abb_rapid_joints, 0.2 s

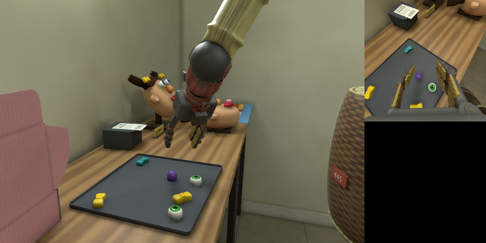R joints -1 0 81 70 108 -37 132, 561 -149 117, 23 -57 -79, -93 -38 1, 62. Torso joints 384. Camera 533 557 360, 4 -97 -26, -100 -4 0
MoveAbsJ [-1.0,0.1,81.2,70.1,107.7,-37.1,131.9], vmax, fine, tool0;
g_MoveTo 62.0;
Set_torso [383.5];

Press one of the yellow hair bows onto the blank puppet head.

MoveAbsJ [-7.8,0.8,81.6,70.3,109.3,-37.4,134.2], vmax, fine, tool0;
